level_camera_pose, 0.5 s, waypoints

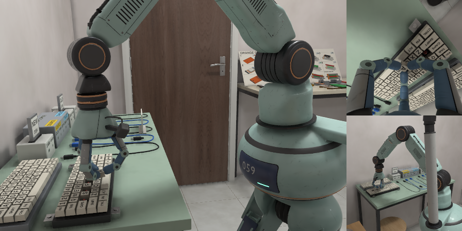R -166 267 581, 0 100 0, -94 0 -34, 16, tips 0 -16 132, 15 7 132, -13 7 133. Base. Camera 1173, -1 23 97, 100 2 0
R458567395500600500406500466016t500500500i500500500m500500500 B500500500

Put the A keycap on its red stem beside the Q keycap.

R454569382499600499401499485001t500501499i497500498m502499499
